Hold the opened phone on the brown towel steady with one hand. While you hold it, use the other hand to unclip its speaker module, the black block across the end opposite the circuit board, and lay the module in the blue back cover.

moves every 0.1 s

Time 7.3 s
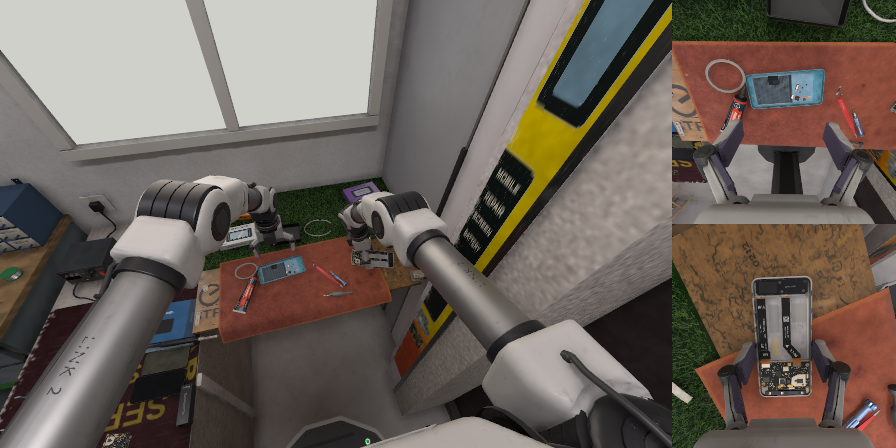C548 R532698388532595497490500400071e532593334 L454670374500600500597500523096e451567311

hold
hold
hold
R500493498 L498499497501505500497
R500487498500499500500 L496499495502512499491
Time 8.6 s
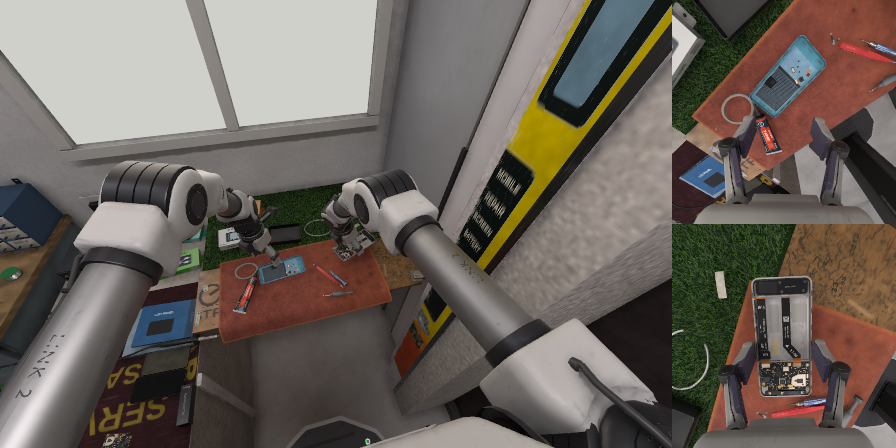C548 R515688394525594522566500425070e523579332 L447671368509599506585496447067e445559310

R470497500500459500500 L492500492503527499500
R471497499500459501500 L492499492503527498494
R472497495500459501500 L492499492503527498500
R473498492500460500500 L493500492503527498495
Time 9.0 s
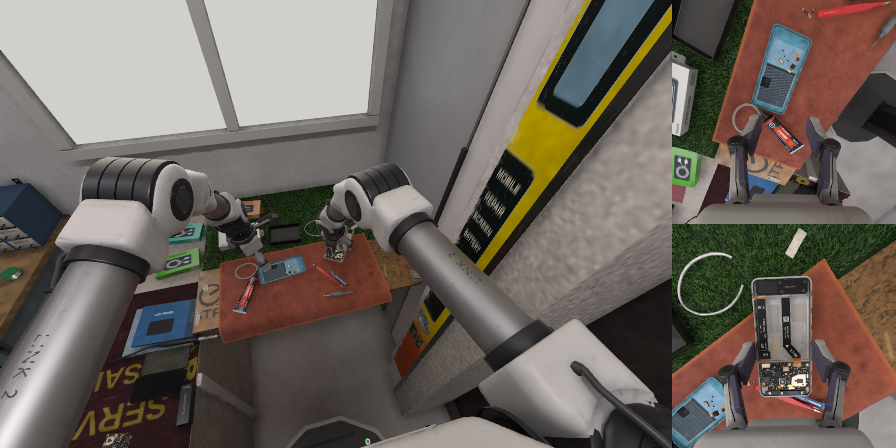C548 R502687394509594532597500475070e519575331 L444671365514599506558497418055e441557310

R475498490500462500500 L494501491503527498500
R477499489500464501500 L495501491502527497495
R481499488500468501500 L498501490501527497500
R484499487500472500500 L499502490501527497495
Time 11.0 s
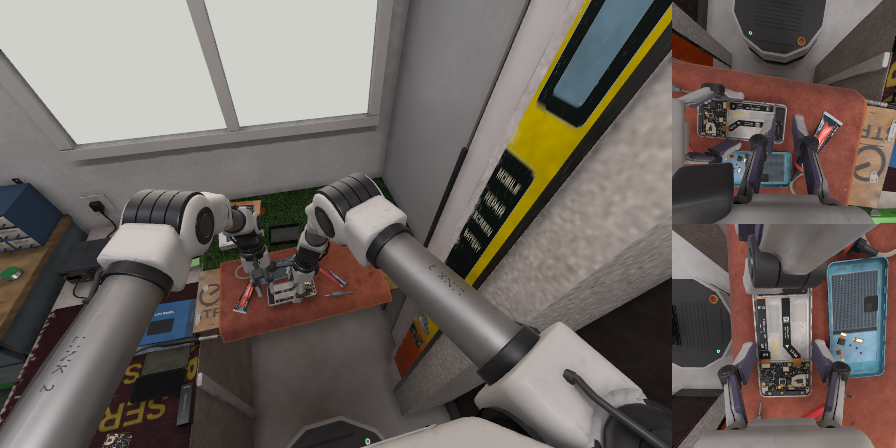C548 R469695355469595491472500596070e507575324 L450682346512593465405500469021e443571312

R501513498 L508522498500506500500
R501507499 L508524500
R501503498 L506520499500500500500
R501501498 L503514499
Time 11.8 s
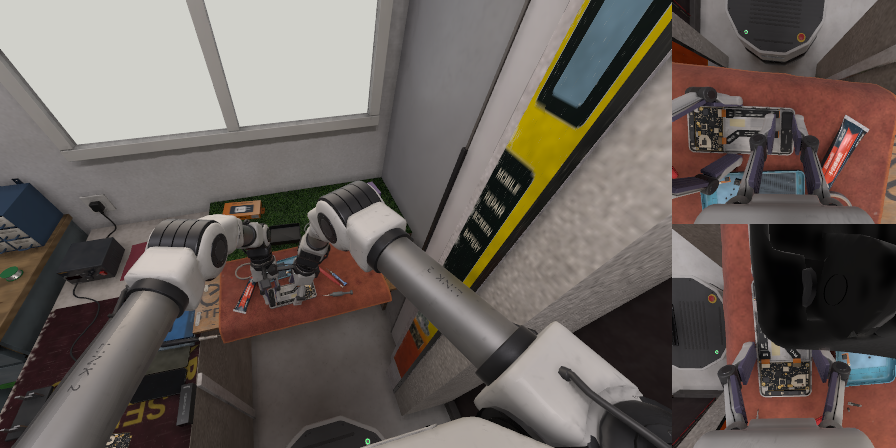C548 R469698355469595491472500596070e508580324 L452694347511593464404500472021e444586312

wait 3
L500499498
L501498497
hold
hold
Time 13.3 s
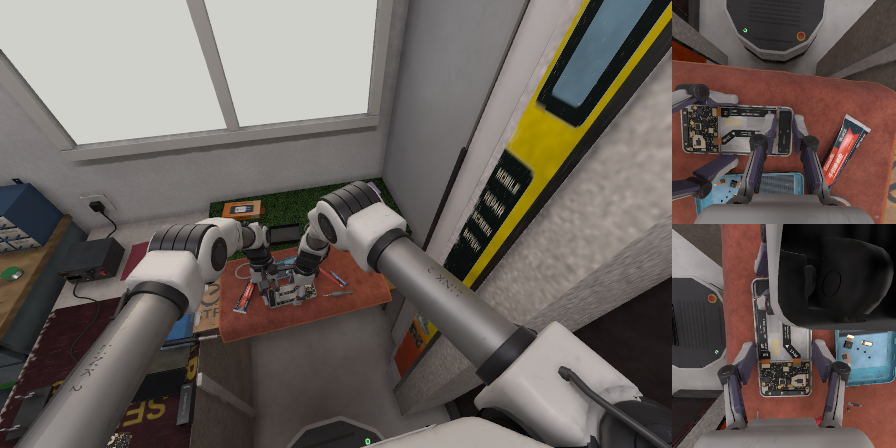C548 R469699355469595491472500596070e508580325 L451696347511593464404500472021e443588312

L500503499
hold
hold
L500501499500500500495
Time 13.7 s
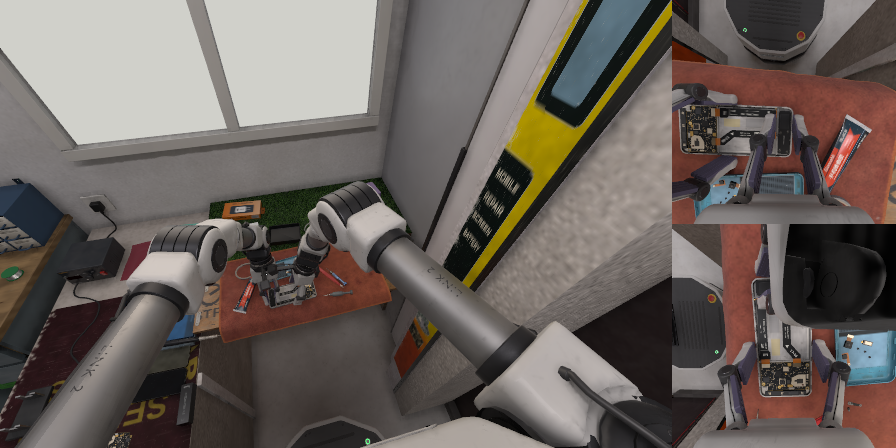C548 R469699355469595491472500596070e508580325 L451696347511593464404500472021e443589312

L500501499500500500491
R501503498 L500501499
hold
hold
L500499499
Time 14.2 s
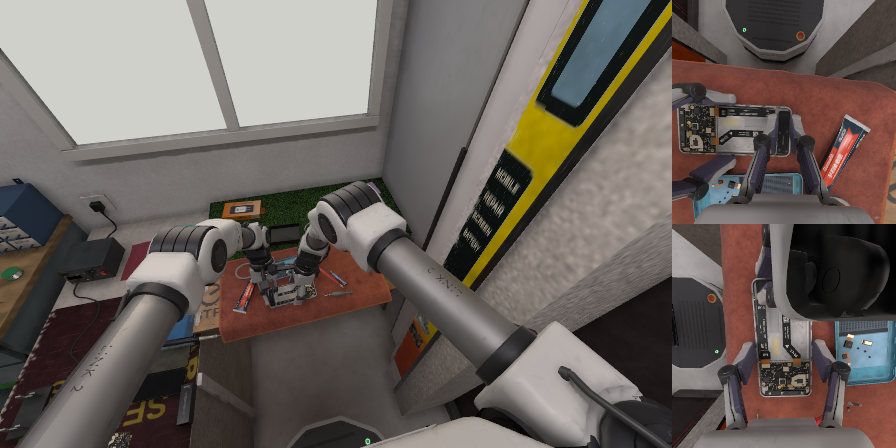C548 R469699355469595491472500596070e508580325 L451696347510593464404500472014e443589312

hold
hold
hold
L501500499500500500504
hold
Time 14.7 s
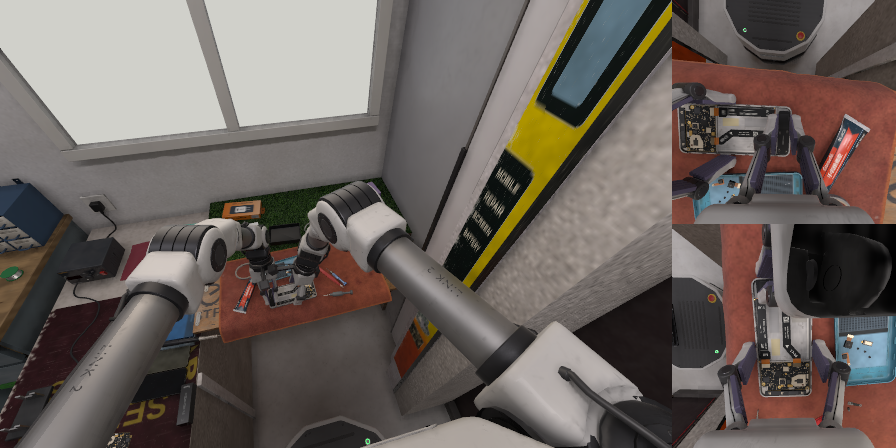C548 R469699355469595491472500596071e508580325 L451696347511593464404500472014e443589312

hold
hold
L500500499500500500494
hold
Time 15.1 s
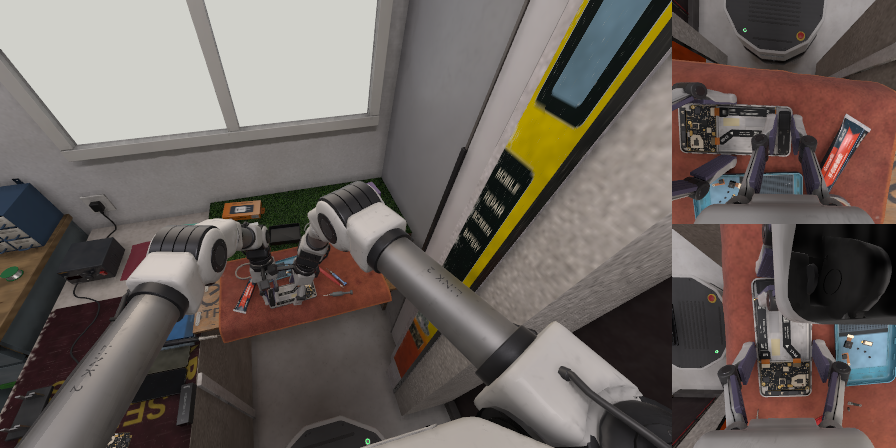C548 R469699355469595491472500596071e508580325 L451696347511593464404500472017e443589312

hold
hold
hold
hold
L501500499500500500505
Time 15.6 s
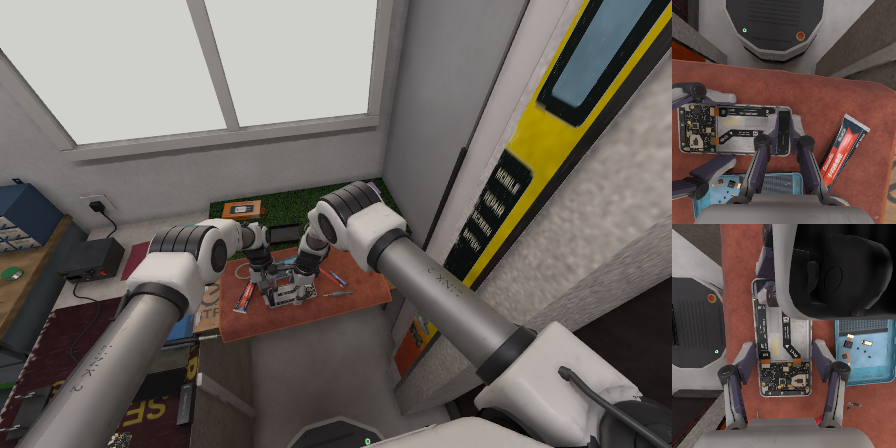C548 R469699355469595491472500596071e508580325 L451696347511593464404500472014e443589312

hold
hold
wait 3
L500502498
L500503498501500500500
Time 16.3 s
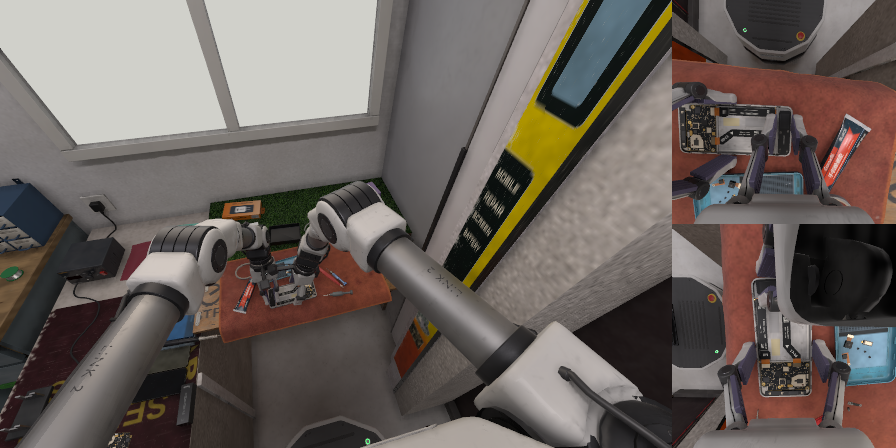C548 R469699355469595491472500596071e508580325 L451696347510593464404500472019e443589312

L501503498
hold
L501503499500500500490
L500503498500500499492
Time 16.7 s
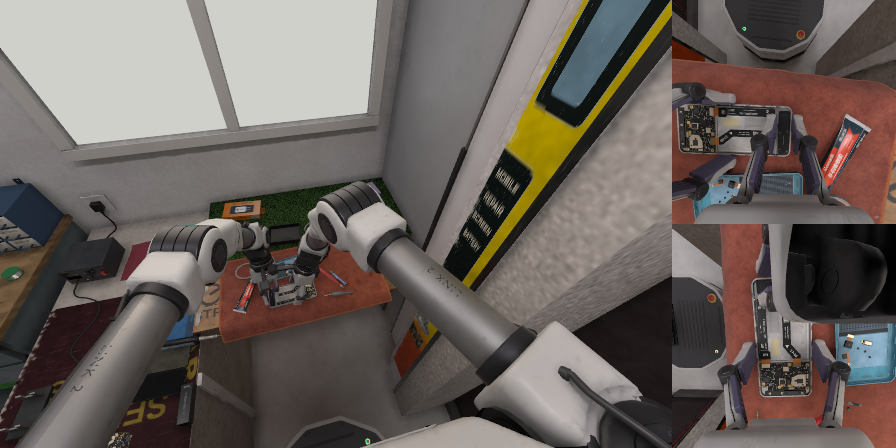C548 R469699355469595491472500596071e508580325 L451696348510593464404500472018e443589312

hold
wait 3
L501502498
L501501499
L501500499
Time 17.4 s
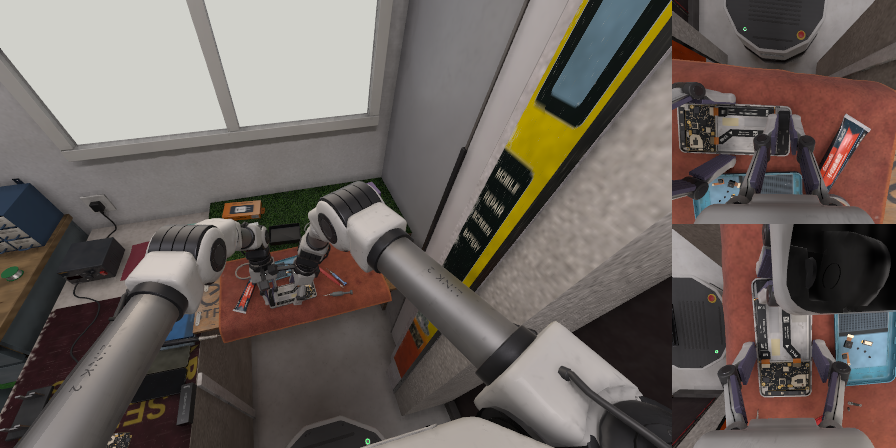C548 R469699355469595491472500596071e508580325 L451696347511593464404500472014e443589312

L500499499
L500498499
L500497499
L500496499
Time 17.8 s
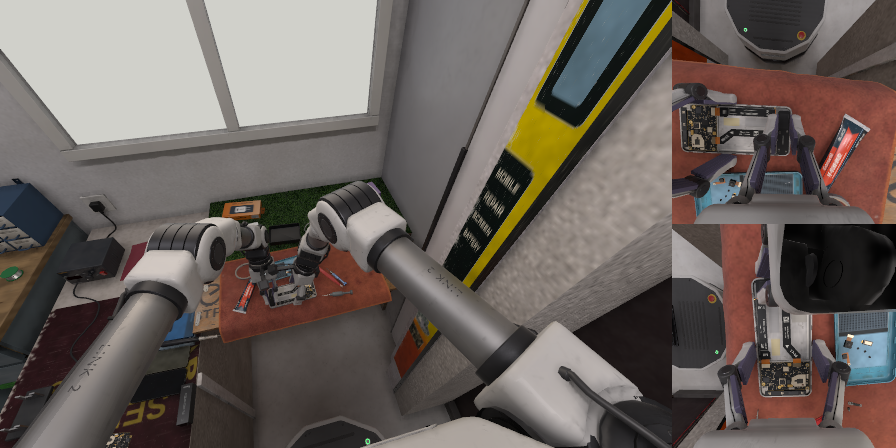C548 R469699355469595491472500596071e508580325 L451695347511593464404501472014e443588312

L500495499
L500494499
L501493499
L501492499
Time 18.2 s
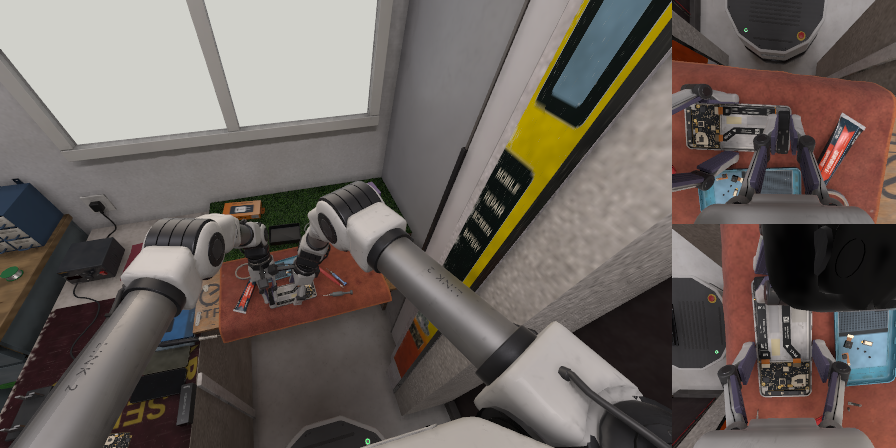C548 R469699355469595491472500596070e508580325 L451693347511593465404501472014e443585312

L500492499
L500495499
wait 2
L500499499
hold
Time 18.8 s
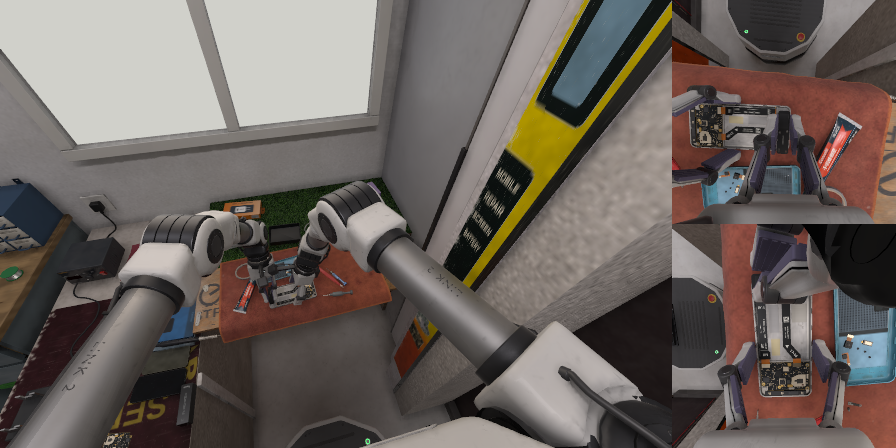C548 R469699355469595491472500596070e508580325 L451691347511593464404501472014e443583312

L500499501500498500500
L501499503500493500500
L501498507500485500500
L501497511500478500500
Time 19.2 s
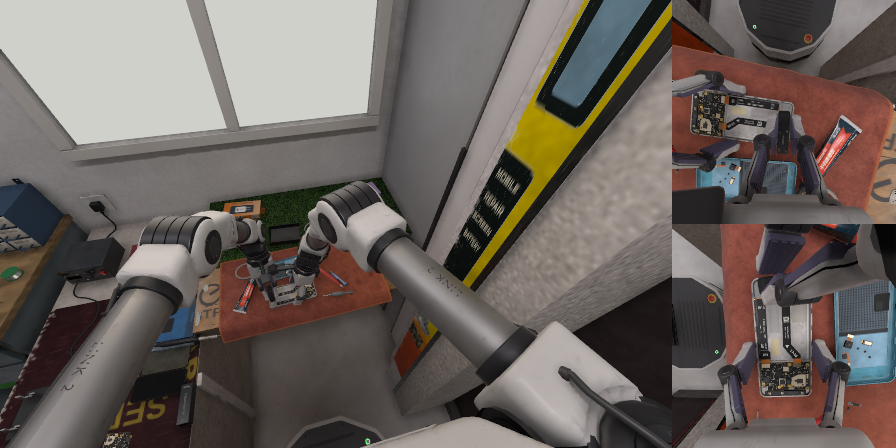C548 R469699355469595491472500596070e508580325 L451691350516593466409500458014e442584312

L501497513500475500500
L501497514500474500500
L501497513500474500500
L501497513501474500500
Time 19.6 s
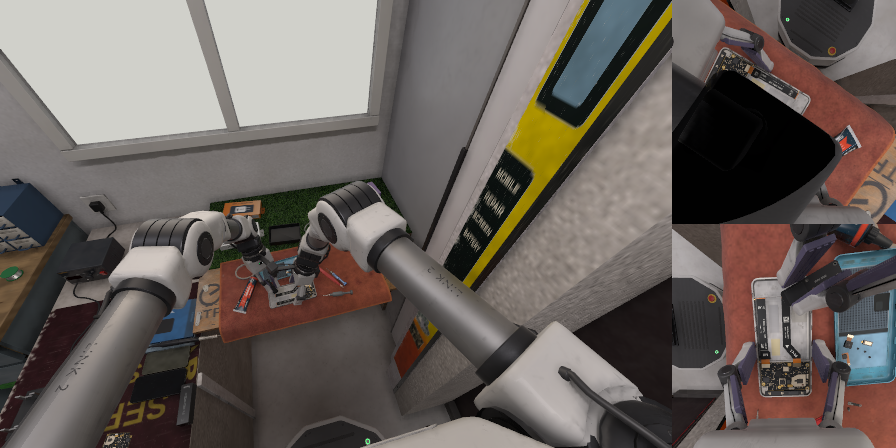C548 R469699355469595491472500596070e508580325 L451690356527593474431500427014e438586312

L500497513501473500500
L500498514500474500500
L501499514500474499500
L501500514501474499500
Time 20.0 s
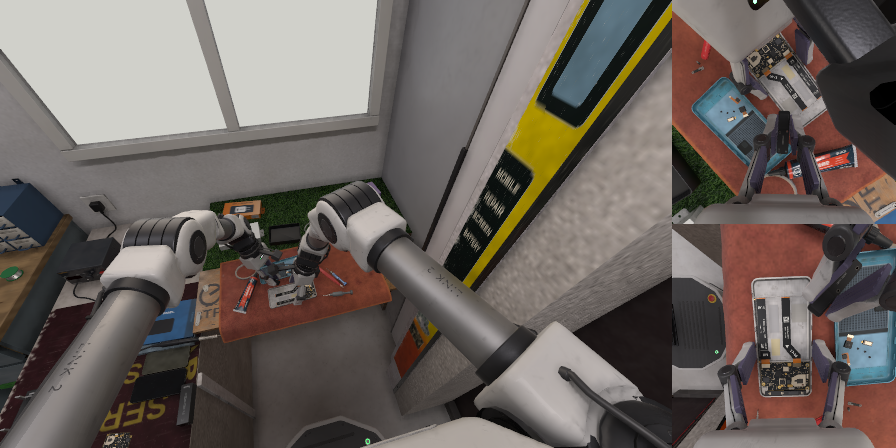C548 R469699355469595491472500596070e508580325 L451690362535593486464500407014e436585312

L500500514501474500500
L500500514500474500500
L500500514500473500500
L500500514501473500500
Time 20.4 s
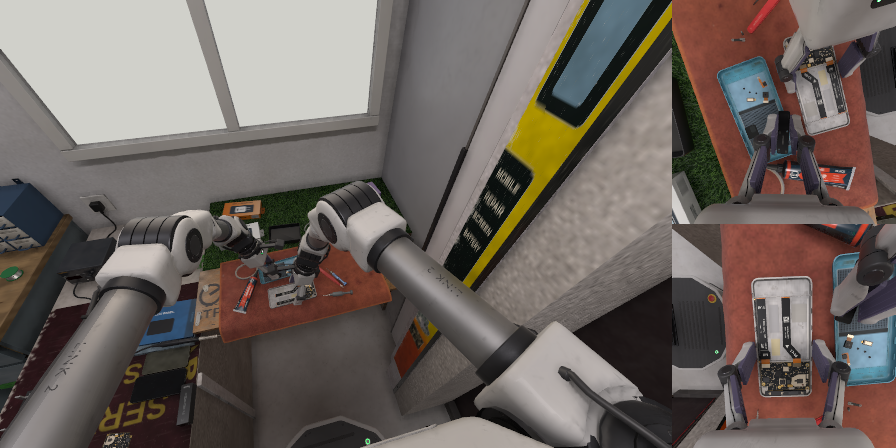C548 R469699355469595491472500596070e508580325 L451690368538593500502500400014e434584312

L500501514501474500500
L501502512500476500500
L501504509500481500500
L500506505500490501500
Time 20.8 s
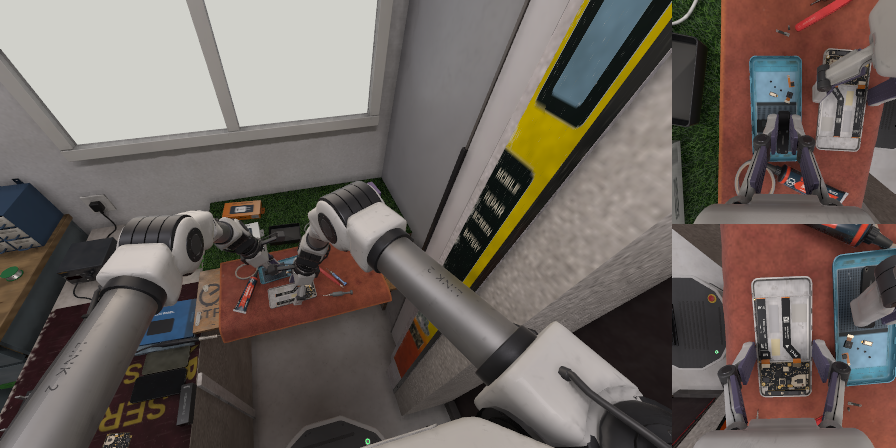C548 R469699355469595491472500596070e508580325 L451692373536593512532500405014e435584312

L500506501501496500500
L500503499501499500500
hold
hold
L501499499
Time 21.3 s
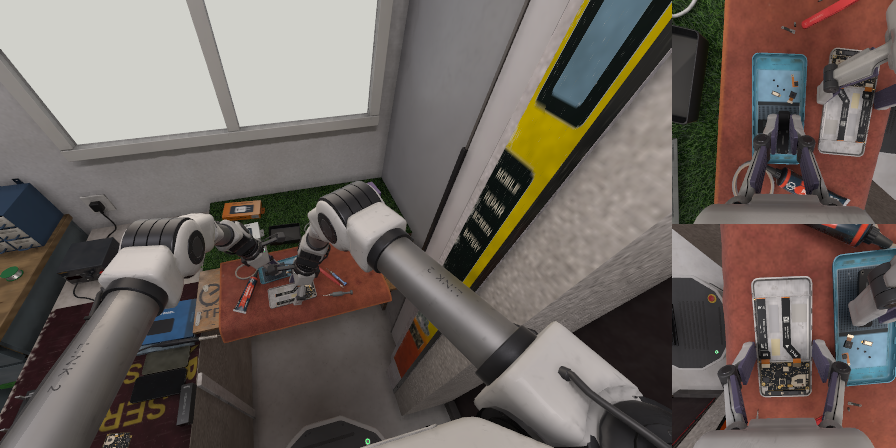C548 R469699355469595491472500596070e508580325 L451693373536593513533500406014e435585312

hold
L500502500
L499504500
L499505500
L500505500
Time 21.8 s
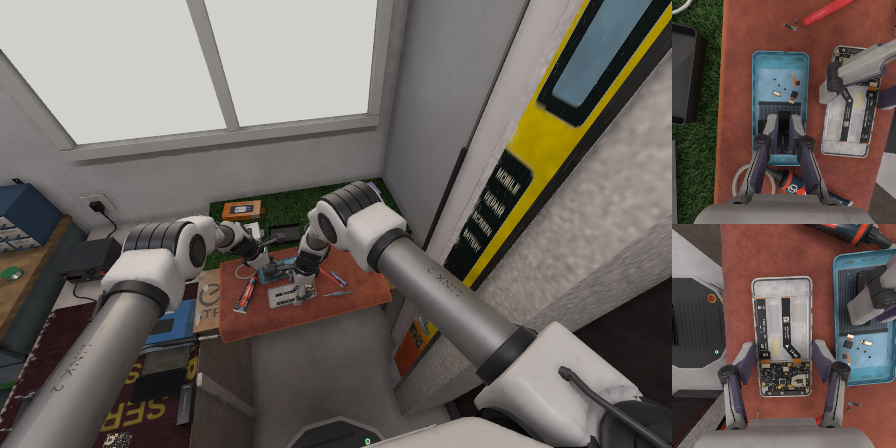C548 R469699355469595491472500596070e508580325 L451695374536593513533500406014e435588312

L500504499
L500502499
hold
L501500499
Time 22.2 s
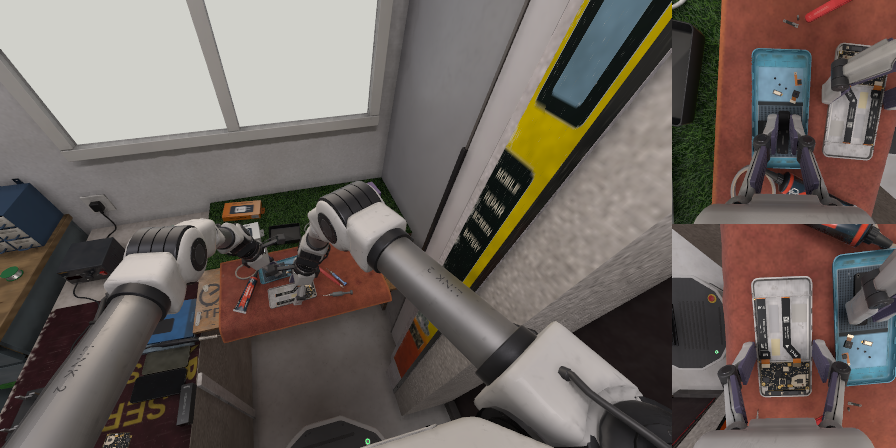C548 R469699355469595491472500596070e508580325 L451696374536593513533500406014e434589311

hold
hold
hold
L500499499500500500510
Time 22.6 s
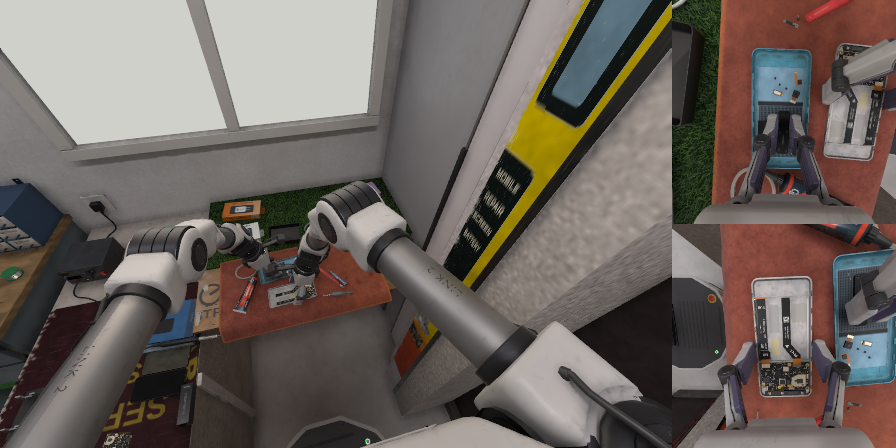C548 R469699355469595491472500596070e508580325 L451696374536593513533500406014e435590311

L500499499500500500508
hold
hold
L501497498
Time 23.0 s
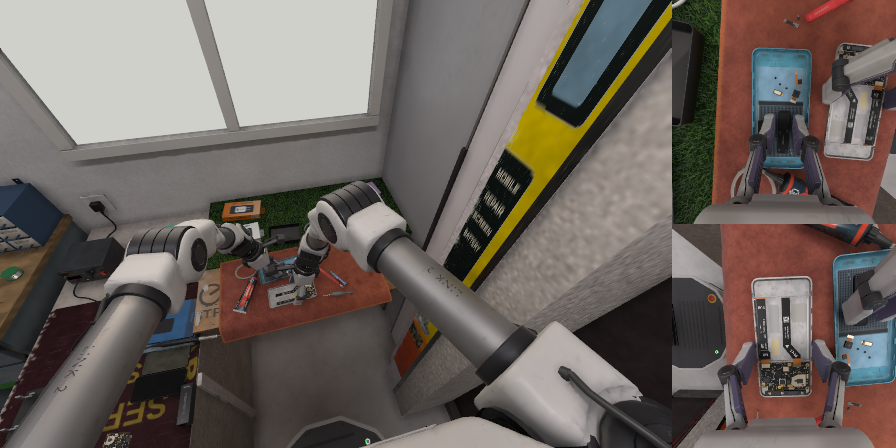C548 R469699355469595491472500596070e508580325 L451696374536593513533500406022e434590311

L501493498
L500488499
L499481498
L495475496500500500507
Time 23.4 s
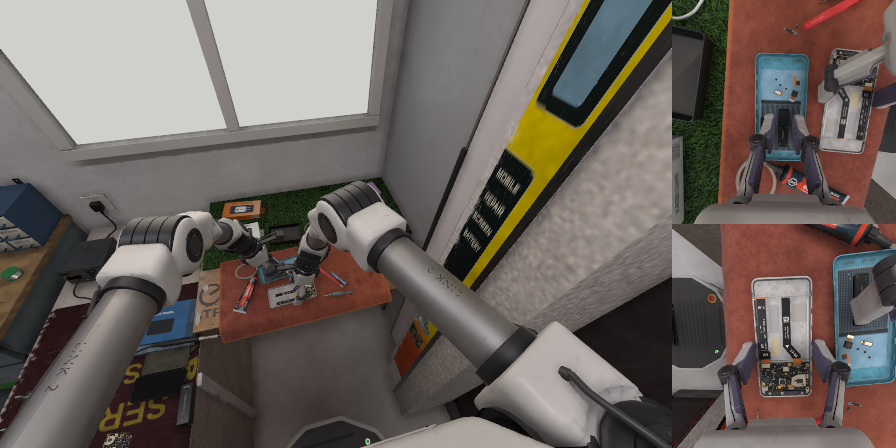C548 R469699355469595491472500596070e508580325 L450692374536593513533501406022e435584312

L488472492
L481470490499500500513
L477468488
L477470487499500500504
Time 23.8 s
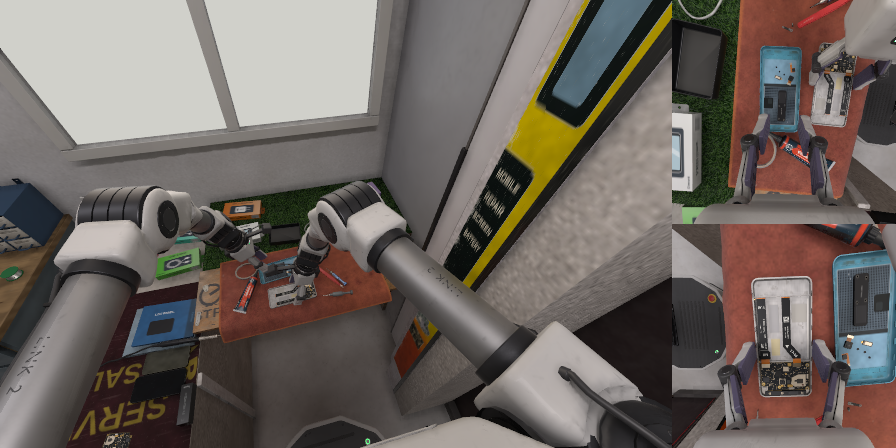C548 R469699355469595491472500596070e508580325 L443680370535593513534500406037e431569312

L480476489
L486483492
L494491496
hold
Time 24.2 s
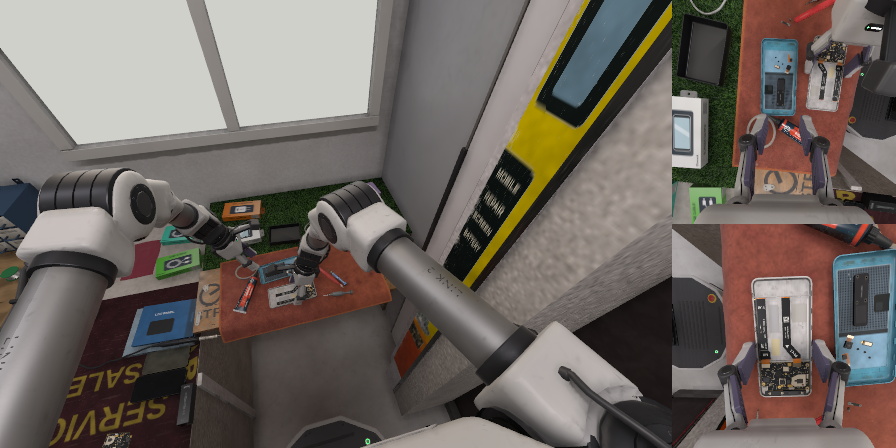C548 R469699355469595491472500596071e508580325 L437672367535593513534500406040e427561310

hold
hold
hold
R501497498
R501491498
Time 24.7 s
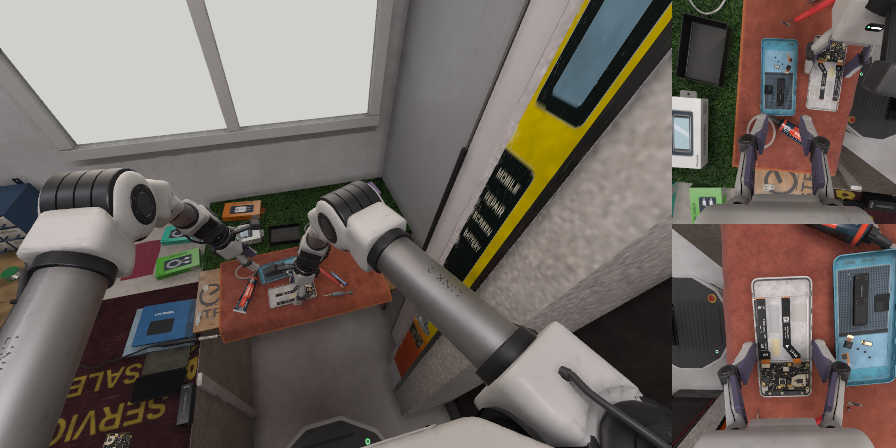C548 R469698355469595491472500596070e508579324 L437672367535593512534500406040e427561310

R501482499
R502475502500503500500
R508478514500516500500
R514485528500530500500
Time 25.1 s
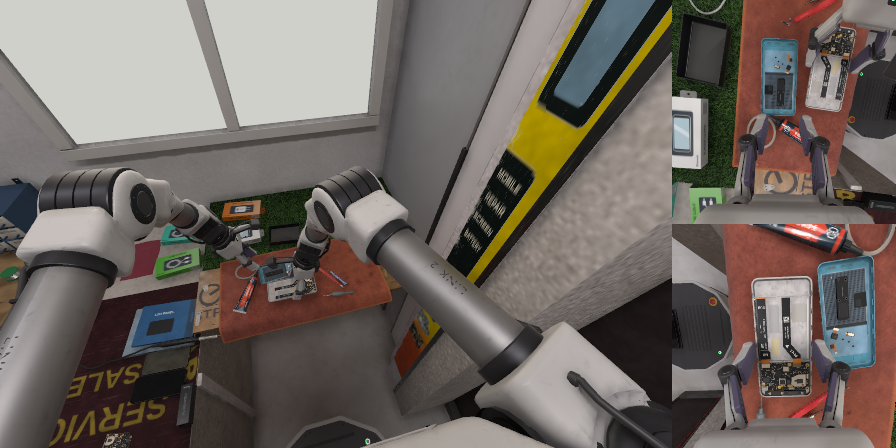C548 R470690357469595495482499598070e508571324 L437672367535593512534500406040e427561310

R518492536500538501500
R520495538500540501500
R520497535500541500500
R520497531501540500500
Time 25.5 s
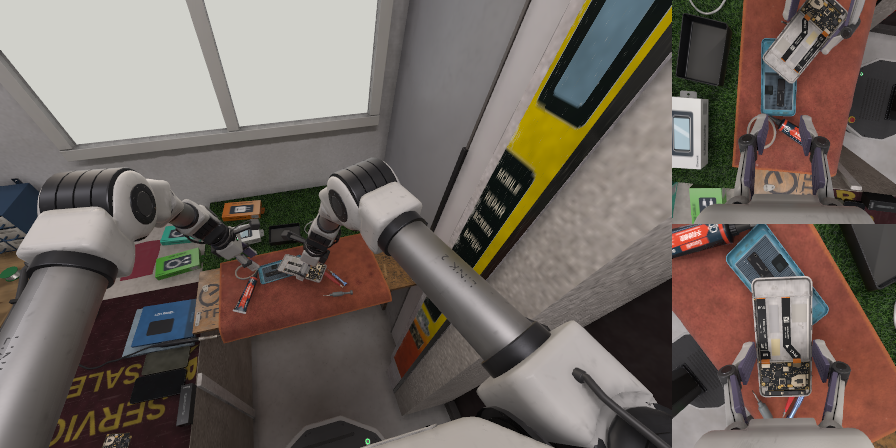C548 R477688373470595511537501593070e513570327 L437673367535593512534500406040e427561310

R518496525501536500500
R517497520501532500500
R516498517501528499500
R514498514501525499500
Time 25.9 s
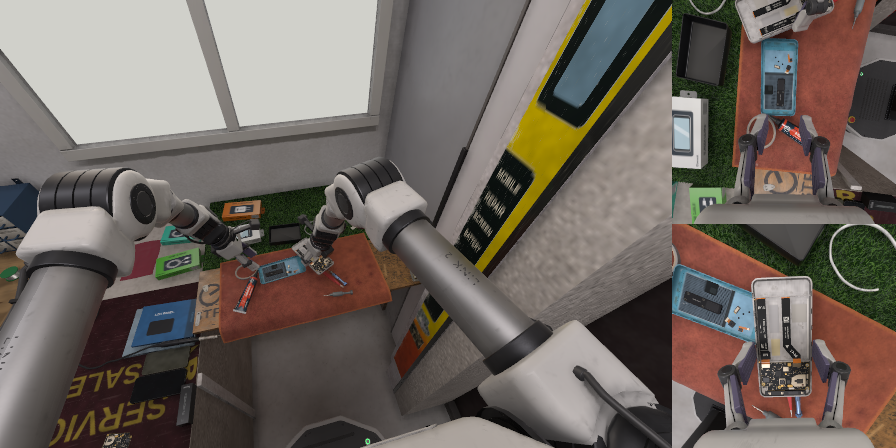C548 R484688383479595524576500565070e515571329 L437672367535593512534500406040e427561310

R514498510501523500500
R514498509501522500500 L500499498
R514498508500522500500
R514498509500524500500
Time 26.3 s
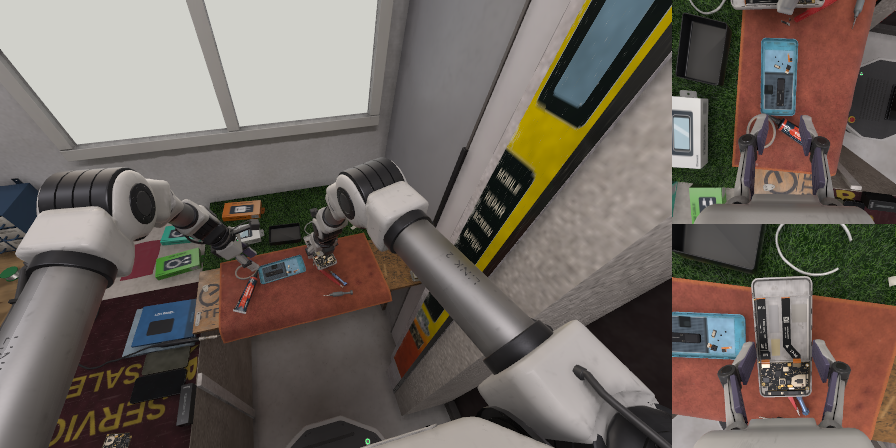C548 R490688387488595530593500538070e516572329 L437672367535593512534500406040e427561310

R516499510500527500500
R519499510500530500500
R522499509501535500500
R524499507501539500500
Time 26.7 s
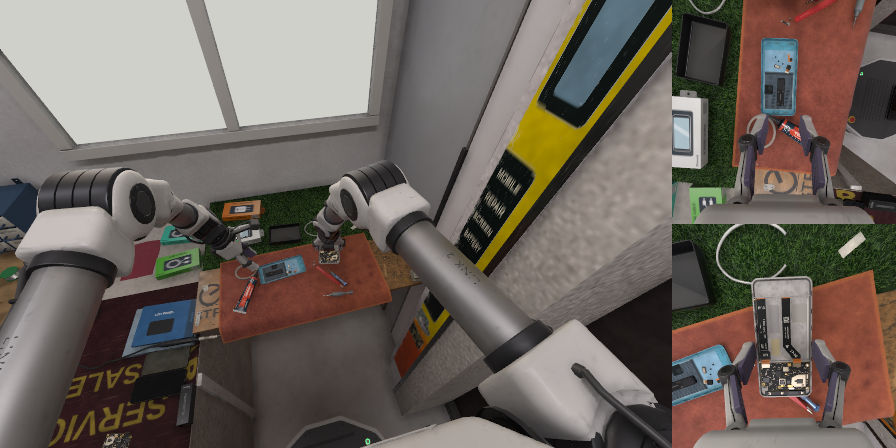C548 R497688392501595532600500495070e518574330 L437672367535593512534500406040e427561310

R526499506501541499500
R527499504500541499500
R528500500500541500500
R529500496500542500500
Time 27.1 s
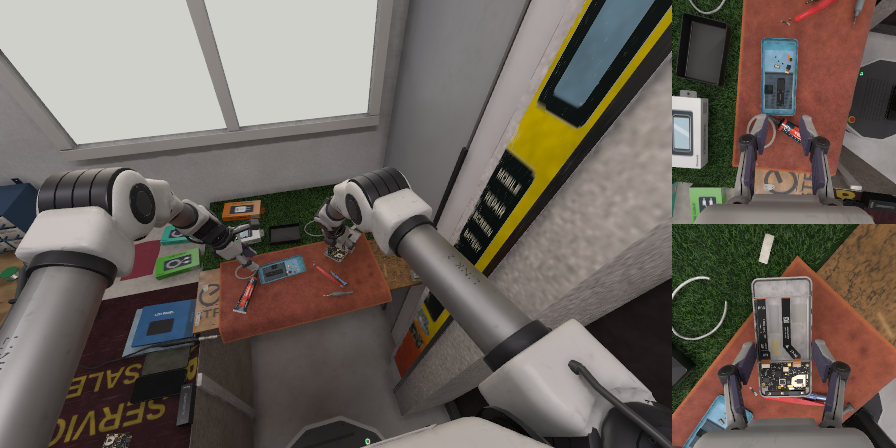C548 R508688394520595526580500440070e520578331 L437672367535593512534500406040e427561310

R529501493500542500500
R529501492500541500500
R530501489500542500500
R530502486500540500500
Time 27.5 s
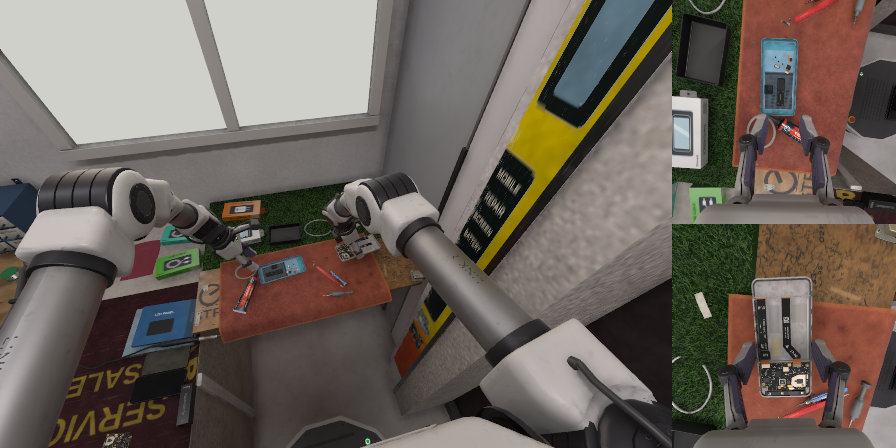C548 R520689391531595510531500405070e525581333 L437672367535593512534500406040e427561310

R526507487500535500500
R521513488500528499500
R513517492500517499500
R505516496
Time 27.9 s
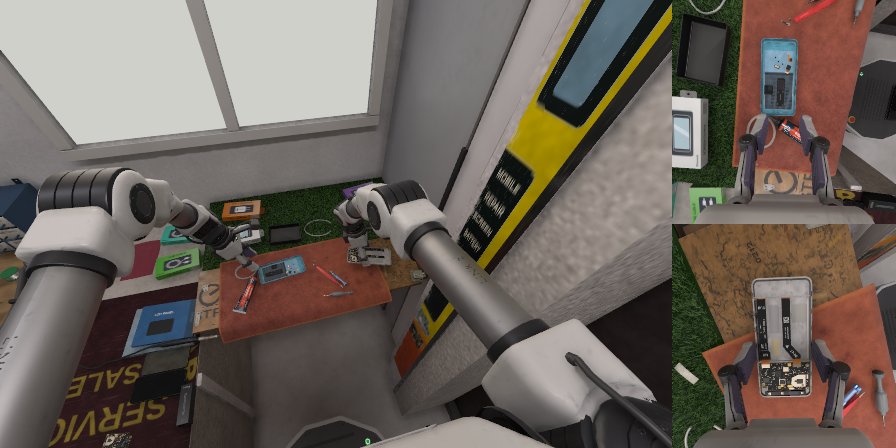C548 R529694387533594497491500400070e530588334 L437672367535593512534500406040e427561310

R500512498
R500507498
R500503499
R500502498
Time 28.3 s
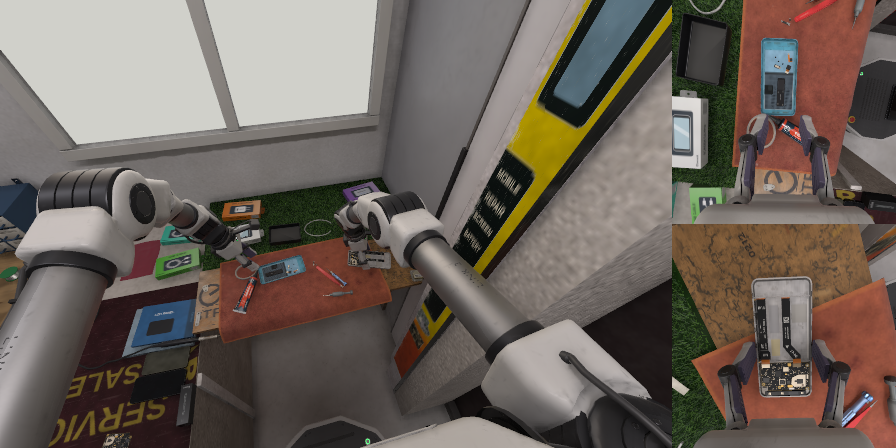C548 R529698387533594497490500400070e531593334 L437672367535593512534500406040e427561310

hold
hold
hold
R501499499500500500515
hold
